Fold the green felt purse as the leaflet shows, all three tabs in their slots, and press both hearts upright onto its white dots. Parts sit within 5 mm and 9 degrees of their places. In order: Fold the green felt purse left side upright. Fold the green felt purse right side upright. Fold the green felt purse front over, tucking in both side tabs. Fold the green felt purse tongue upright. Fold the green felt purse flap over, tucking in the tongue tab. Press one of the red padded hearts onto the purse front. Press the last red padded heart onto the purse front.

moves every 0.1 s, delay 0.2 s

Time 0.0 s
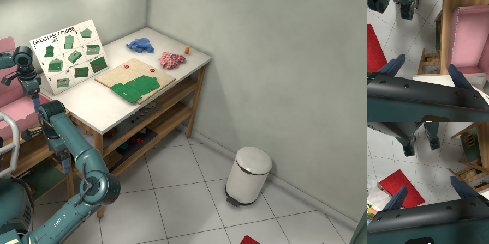C539 R424722452500600499438500578110e470678395 L377724529500600500439500579110e308689506

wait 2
B502498502
B504496504
B505495507
B506494508
B508492510
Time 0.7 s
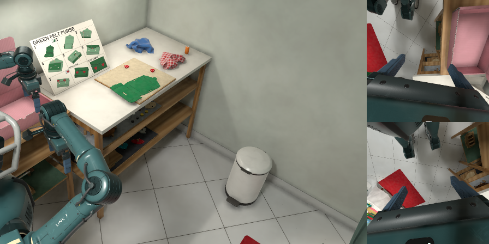C539 R425722453500600499437500578110e471678395 L377724529500600500438500579110e308689506

B510490512
B512488515
B514487517
B515485518
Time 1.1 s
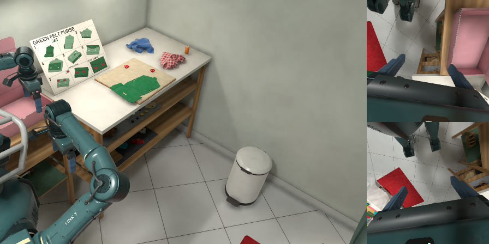C539 R429722454500600499435500576110e476678397 L378724528500600500436500576110e310689503

B516484520
B518483522
B520481524
B521479525
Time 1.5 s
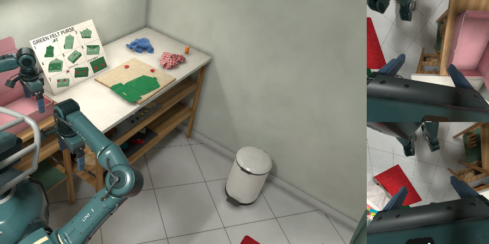C539 R435722456500600499430500572110e485678402 L380724527500600500431500573110e313689499

B522478527
B524478529
B526476531
B527474533
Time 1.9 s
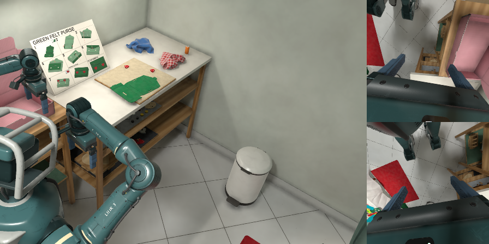C539 R444722459500600499425500566110e497678410 L383724526500600500426500567110e319689492

B528473534
B530472535
B531471537
B532470539
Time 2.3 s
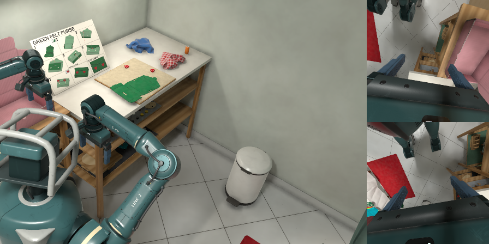C539 R454722465500600499419500558110e512678421 L387724525500600500419500559110e326689485

B532470539
B534469540
B535467542
B536466544
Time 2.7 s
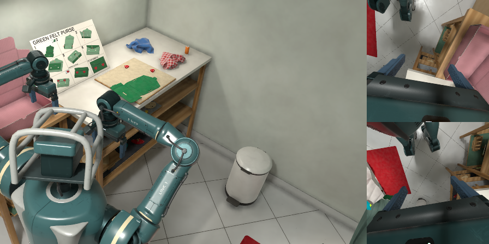C539 R465722473500600499412500548110e528678435 L391724525500600500413500549110e335689478

B537466544
B538465545
B538464545
B539464546
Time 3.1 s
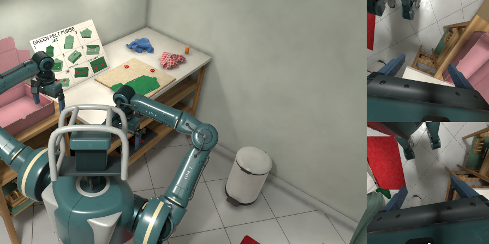C539 R475722482500600499407500538110e543678454 L396724524500600500408500538110e347689471

B540463548
B540463548
B541462549
B541462549
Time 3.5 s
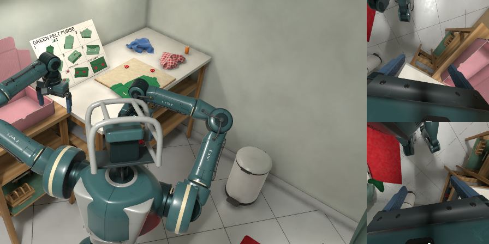C539 R487722496500600499402500522110e557678476 L402724525500600500403500523110e361689465

B542462549
B542462549
B542462550
B542461551
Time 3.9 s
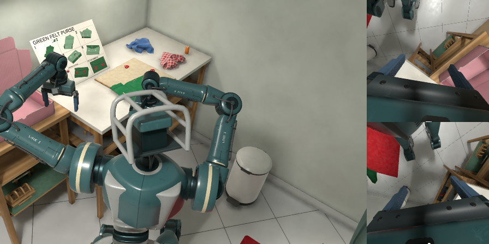C539 R496722511500600499400500507110e569678502 L408724527500600500400500508110e376689461

B542461550
B542461550
B542462550
B542462549
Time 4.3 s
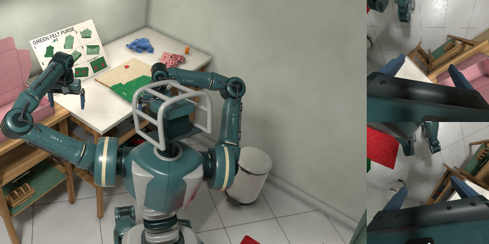C539 R503722527500600499400500492110e576678530 L413724530500600500400500493110e392689460

B541462549
B541461550
B541462549
B541463548
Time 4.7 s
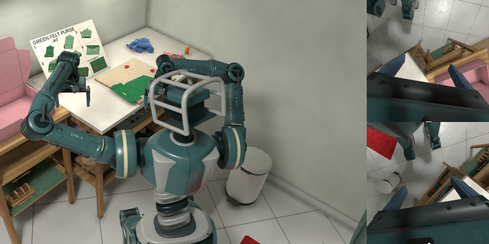C539 R507722544501600499403500477110e579678558 L418724533500600500403500478110e407689461

B540463548
B539463547
B539464546
B538465545
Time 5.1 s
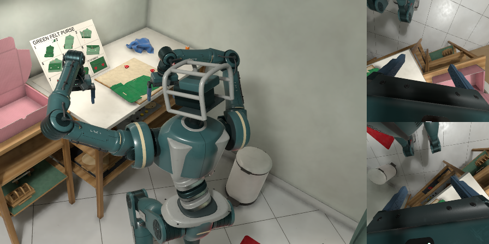C539 R509722561501600499407500463110e578678585 L422724537500600500407500464110e422689464

B537466544
B536466544
B535467542
B535468541
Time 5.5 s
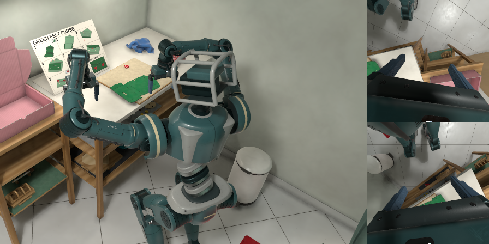C539 R508722577501600500413500450110e573678611 L426724541500600500413500451110e436689469

B534469540
B532470539
B531471537
B530471536
